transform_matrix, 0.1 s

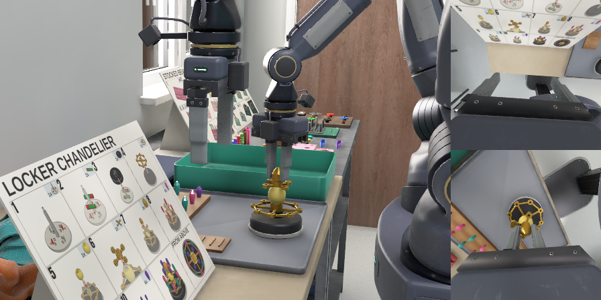R 389 -163 131, 0 0 -100, -91 42 0, 23. L 400 280 281, 0 0 -100, 0 -100 0, 110. Base. Camera 167 1071 461, 26 -94 -22, -96 -27 2
right matrix: -0.420 -0.907 -0.003 0.389 -0.907 0.420 0.000 -0.163 0.001 0.003 -1.000 0.131; gripper: 0.023
left matrix: 1.000 0.000 -0.003 0.400 0.000 -1.000 -0.001 0.280 -0.003 0.001 -1.000 0.281; gripper: 0.110
base: 0.000 0.000 0.000

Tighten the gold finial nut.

right matrix: -0.497 -0.868 -0.004 0.389 -0.868 0.497 -0.001 -0.163 0.002 0.003 -1.000 0.130; gripper: 0.038
left matrix: 1.000 0.000 -0.002 0.400 0.000 -1.000 0.000 0.280 -0.002 0.000 -1.000 0.281
